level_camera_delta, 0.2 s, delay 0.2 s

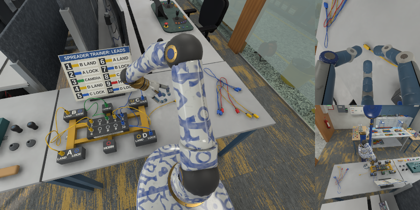R 45 619 503, 69 71 13, -70 70 -14, 24, tips 0 -20 147, 18 11 147, -17 10 147. Base. Camera 1584, 0 81 58, 100 0 0

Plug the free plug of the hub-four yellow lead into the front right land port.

R538526565500488500501i500500500m500500500 B500500500
